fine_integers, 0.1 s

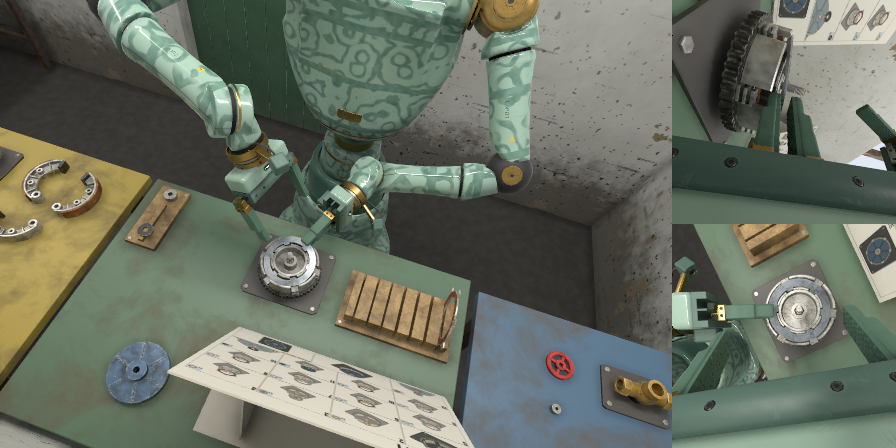R 496 -34 191, 12 46 -88, 97 -25 0, 110. L 472 12 72, 90 -39 -17, 16 -5 99, 9. Base. Camera 884 122 807, -54 -8 -84, -29 95 10
49591,-3368,19089,-22002,-17048,-5623,11000,47169,1160,7234,15080,10063,8305,864,0,0,0

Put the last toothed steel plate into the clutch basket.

49613,-3373,19086,-22001,-17047,-5619,11000,46854,1338,7137,15095,10063,8312,1654,17,0,-1
